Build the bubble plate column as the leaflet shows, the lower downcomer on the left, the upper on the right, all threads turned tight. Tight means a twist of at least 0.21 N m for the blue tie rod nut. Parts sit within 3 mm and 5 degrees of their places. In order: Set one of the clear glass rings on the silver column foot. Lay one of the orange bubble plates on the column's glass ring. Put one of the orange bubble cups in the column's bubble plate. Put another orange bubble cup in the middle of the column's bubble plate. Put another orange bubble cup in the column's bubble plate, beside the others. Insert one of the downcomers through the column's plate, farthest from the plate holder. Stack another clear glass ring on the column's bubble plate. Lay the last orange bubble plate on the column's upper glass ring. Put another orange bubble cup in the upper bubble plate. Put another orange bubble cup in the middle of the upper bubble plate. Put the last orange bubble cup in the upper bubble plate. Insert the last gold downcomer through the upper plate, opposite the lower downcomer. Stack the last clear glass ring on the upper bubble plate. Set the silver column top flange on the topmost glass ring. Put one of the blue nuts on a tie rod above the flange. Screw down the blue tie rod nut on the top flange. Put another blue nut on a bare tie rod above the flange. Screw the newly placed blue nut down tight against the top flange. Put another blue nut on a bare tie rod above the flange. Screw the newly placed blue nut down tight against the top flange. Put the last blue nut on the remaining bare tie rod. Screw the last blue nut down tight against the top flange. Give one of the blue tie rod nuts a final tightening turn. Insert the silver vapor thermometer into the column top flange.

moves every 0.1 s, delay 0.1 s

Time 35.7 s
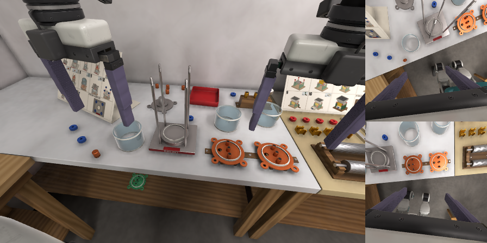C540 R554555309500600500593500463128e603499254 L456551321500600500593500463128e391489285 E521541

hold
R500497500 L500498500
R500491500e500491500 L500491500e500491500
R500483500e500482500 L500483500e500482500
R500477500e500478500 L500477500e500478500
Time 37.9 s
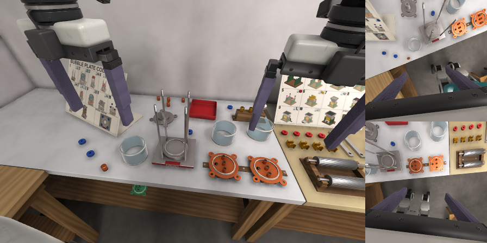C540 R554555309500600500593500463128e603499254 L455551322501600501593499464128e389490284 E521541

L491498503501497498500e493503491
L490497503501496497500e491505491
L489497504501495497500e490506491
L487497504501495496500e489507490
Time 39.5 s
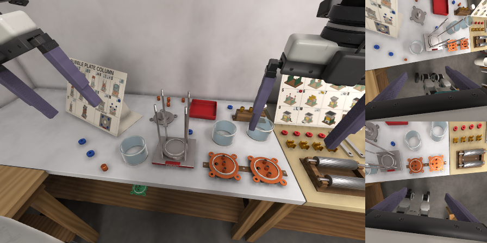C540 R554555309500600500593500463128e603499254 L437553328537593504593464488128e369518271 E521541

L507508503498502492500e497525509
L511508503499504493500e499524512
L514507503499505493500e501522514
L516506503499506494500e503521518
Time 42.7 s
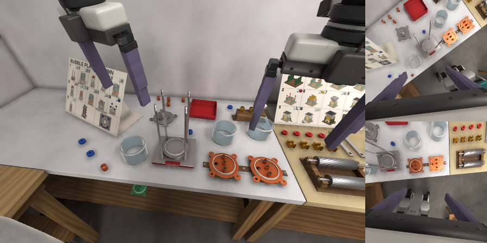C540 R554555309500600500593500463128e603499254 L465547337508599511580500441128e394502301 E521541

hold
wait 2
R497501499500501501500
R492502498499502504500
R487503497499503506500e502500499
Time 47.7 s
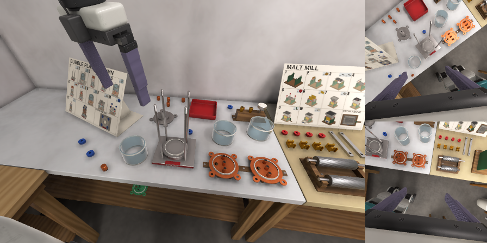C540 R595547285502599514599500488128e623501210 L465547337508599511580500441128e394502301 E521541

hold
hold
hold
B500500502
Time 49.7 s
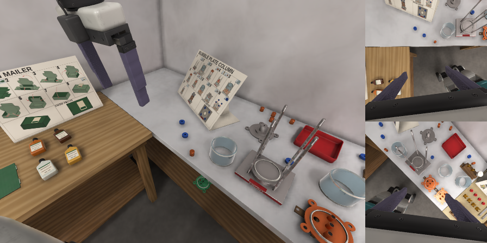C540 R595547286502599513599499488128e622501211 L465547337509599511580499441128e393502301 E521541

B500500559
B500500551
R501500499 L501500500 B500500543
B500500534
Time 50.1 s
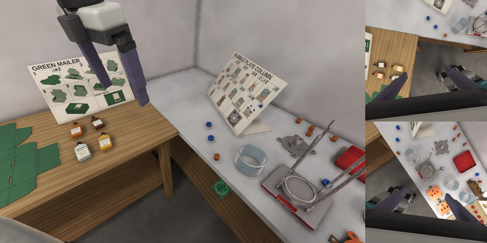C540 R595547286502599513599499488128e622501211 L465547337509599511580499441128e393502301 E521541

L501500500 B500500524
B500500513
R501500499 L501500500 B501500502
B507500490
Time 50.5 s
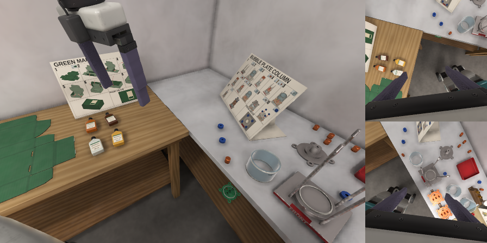C540 R595547286502599513599499488128e623501211 L465547337509599511580500441128e394502301 E521541

B515500477
L502501502 B524499465
R501502501500500501500 B532499453
B539498443
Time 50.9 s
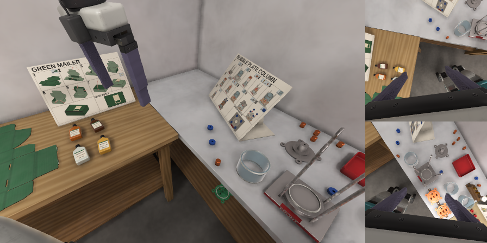C540 R595547286502599514599500488128e623502210 L466547337509599511580500441128e394502301 E521541

L501500501 B544497435
R501500500 B547497430
B549497427
L501500500501501500500 B550497427
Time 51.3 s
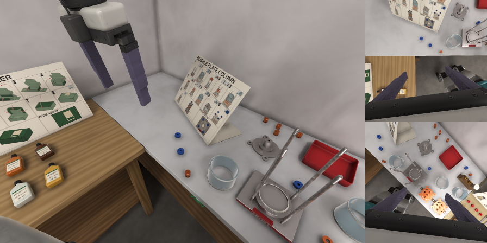C540 R595547285501599514599500489128e623502210 L466547337508599511580500441128e394502301 E521541

B548497429
L501500499500500500500 B545497433
B540497439
B535498448
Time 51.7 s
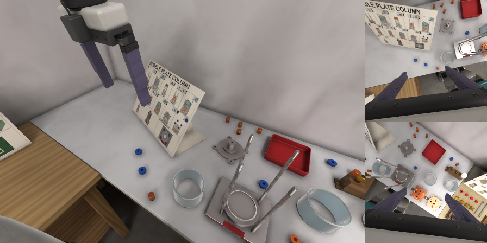C540 R595547285501599514599500489128e623502210 L466547337508599511580500440128e394501301 E521541

L499499499 B528499459
R499499500 B519499471
R499499500 L498500499 B510500484
R499499499 L498499498
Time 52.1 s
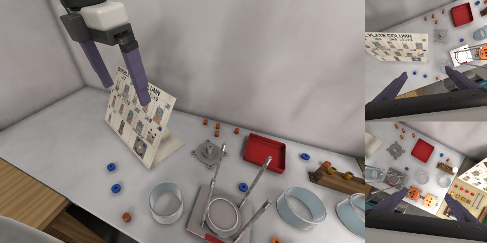C540 R595547286501599514599501489128e622502210 L466547337508599511580500440128e394502301 E521541

hold
L499500500
hold
hold
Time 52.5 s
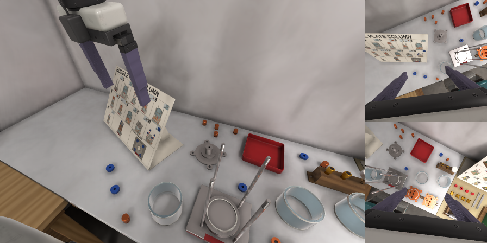C540 R595547286501599514599500488128e623502210 L465547337508599511580500440128e394502301 E521541

E493503
E471512
E441525
E417534
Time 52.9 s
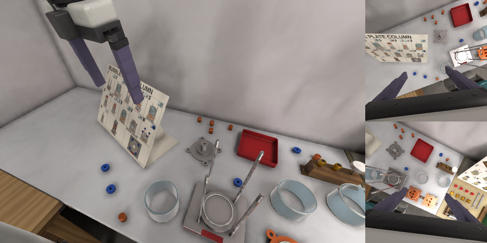C543 R589546296500599514600500499128e624501224 L455546334507599512586500449128e387501290 E515543

E413536
E432528
hold
hold
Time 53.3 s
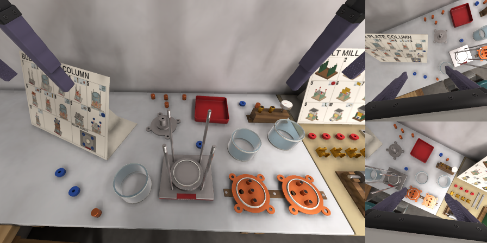C550 R565544323496599513595500530128e621499265 L426544316503599514598500478128e375499254 E497551

hold
hold
hold
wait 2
R498510502500502500500
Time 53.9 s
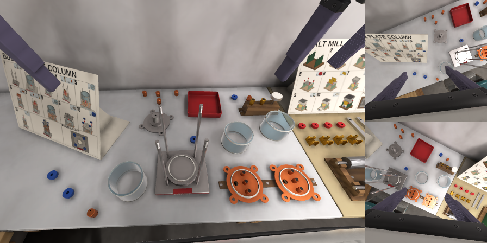C551 R564544324495599513595500532128e621499268 L425544315503599514598500480128e375499252 E496551

R495522504499506500500
R492534507498510500500
R490543509498514499500
R489548509497519499500e491502516
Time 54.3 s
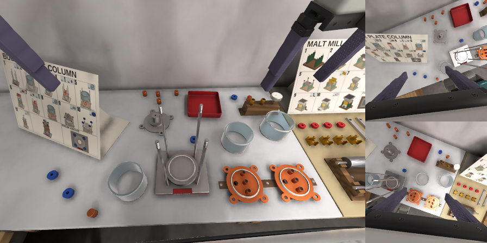C551 R561558327498599511598500518128e619501272 L425544315503599514598500480128e375499252 E496551

R489549509496522500500e489502518
R489549509496522501500e488505520
R489550509497523501500e486507522
R488550509497523501500e485509523
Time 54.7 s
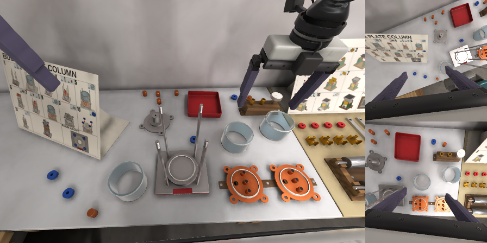C551 R556580331501600505599500483128e613503281 L425544315503599514598500480128e375499252 E496551

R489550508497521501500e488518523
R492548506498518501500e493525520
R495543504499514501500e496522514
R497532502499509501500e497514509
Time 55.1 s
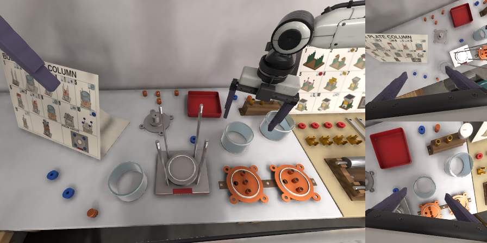C551 R552601333501600500590499457128e609511290 L425544315503599514598500480128e375499252 E496551

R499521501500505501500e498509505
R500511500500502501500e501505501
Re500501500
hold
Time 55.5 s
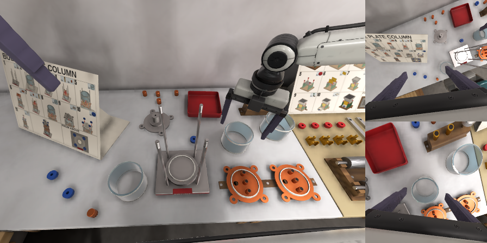C551 R552607334500600500588500452128e608514292 L425544315503599514598500480128e375499252 E496551

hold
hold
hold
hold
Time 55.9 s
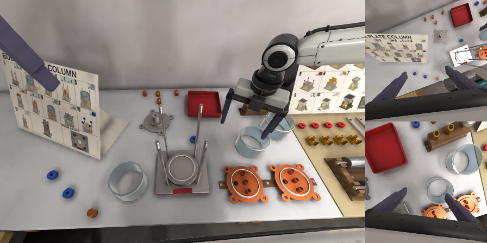C551 R552607334500600500588500452128e608513292 L425544315503599514598500480128e375499252 E496551

R507493497500503500500
R515485494500507500500e517503486
R521482492500510500500e522506481
R524486491500512500500
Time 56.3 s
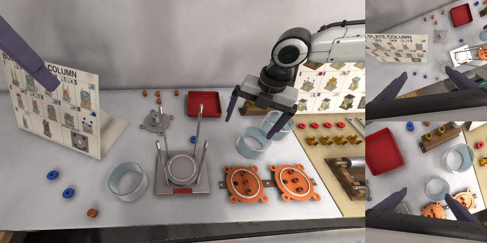C551 R557602331499600500583500444128e615515287 L425544315503599514598500480128e375499252 E496551

R519497493500511500500
R513509495500509499500
R507517498500507499500
R503517499500505500500
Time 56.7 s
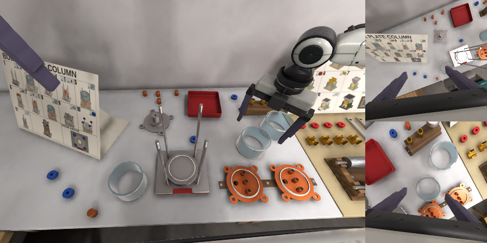C551 R564604329500600501574500433128e619517282 L425544315503599514598500480128e375499252 E496551

R500511500
R500504500
hold
hold
R501509499
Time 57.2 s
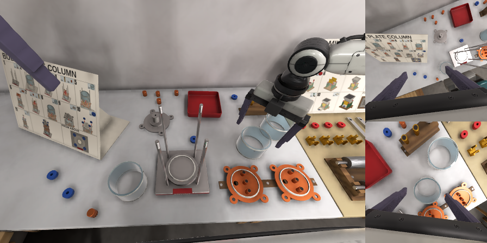C551 R564607329500600500573500431128e619518283 L425544315503599514598500480128e375499252 E496551

R503519498
R502523498e501514503
R501519500e499512504
R500511500e500508502
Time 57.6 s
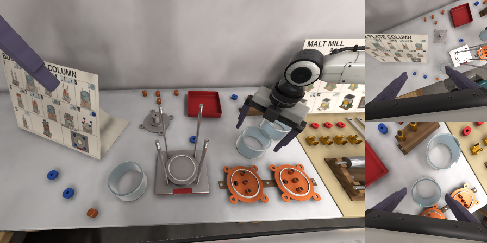C551 R564615328500600500573500432128e619522284 L425544315503599514598500480128e375499252 E496551

R500503500
hold
R500500500500501500465
hold
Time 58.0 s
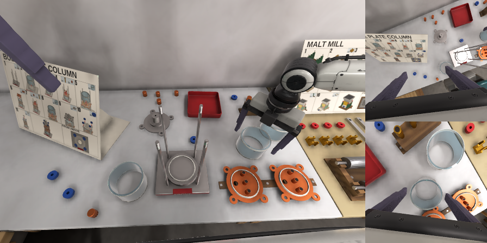C551 R564617328500600500573500431128e619524284 L425544315503599514598500480128e375499252 E496551

hold
hold
hold
hold
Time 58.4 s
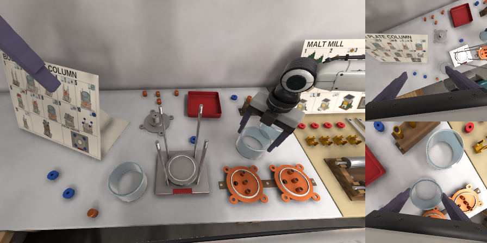C551 R564617328500600500572500431102e619524284 L425544315503599514598500480128e375499252 E496551

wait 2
R500487500500499500500
R498472499500498500500
R490457497500495500500
R482448494499492500500e494478500
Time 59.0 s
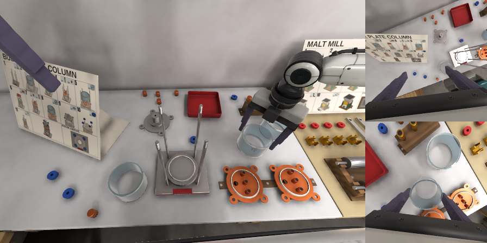C551 R564609328500600500574500433102e620520282 L425544315503599514598500480128e375499252 E496551

R476444492500490500500e490474502
R472444490500489500500
R470445489500487500500
R470446489500486500500
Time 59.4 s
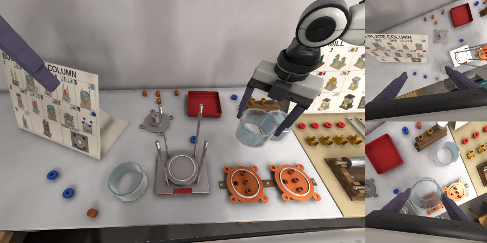C551 R553584324500600500584500445102e615509284 L425544315503599514598500480128e375499252 E496551

R470446489500486500500e479473506
R470446489500485500500e477472505
R470446490500485500500e476474505
R471447490500486500500e474475504
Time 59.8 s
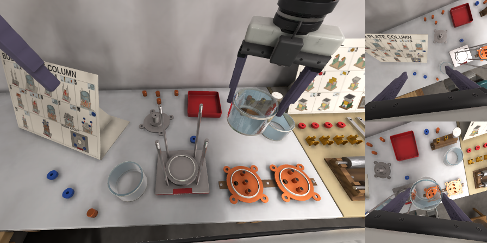C551 R539560319500600500594500466102e605497286 L425544315503599514598500480128e375499252 E496551

R470451489500486500500e473476503
R468457488500487500500e471478503
R462471487500489500500e469482506
R456486484500490501500e466485508
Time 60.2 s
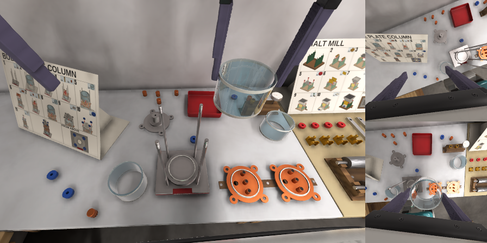C551 R525540314500600500599500485102e592488288 L425544315503599514598500480128e375499252 E496551

R451495482500490501500e462488508
R450500482500491500500e460491507
R460509486500494500500e468496507
R474519490500496501500e482502507
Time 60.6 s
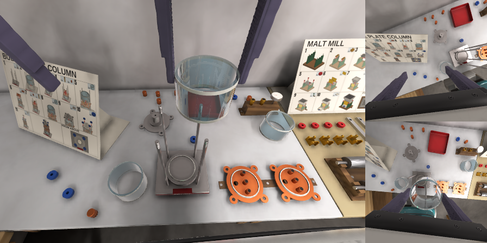C551 R505539307501600500600499500102e575484292 L425544315503599514598500480128e375499252 E496551

R487534495e494509509
R496548499500499501500e501515512
R499557500e502519514
R500561500e500521515
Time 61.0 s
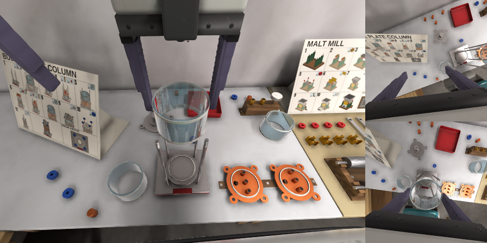C551 R499556305500600500600500503102e574490297 L425544315503599514598500480128e375499252 E496551

R501562500e498522515
R501561500e495523515
R500559499e492523514
R500554499e491522512
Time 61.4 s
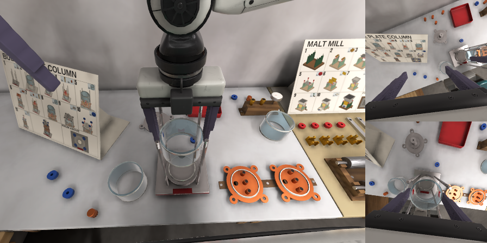C551 R499584305500600500600500503102e572500304 L425544315503599514598500480128e375499252 E496551

R500541500
R501526500
R501512500
R500503500
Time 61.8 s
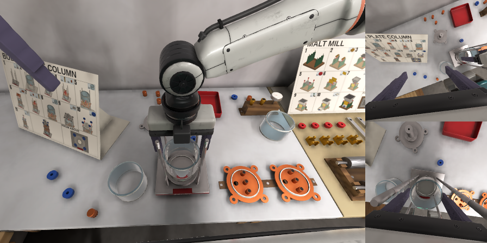C551 R499600305500600500600500503102e570506306 L425544315503599514598500480128e375499252 E496551

hold
hold
R500507500
R500514500
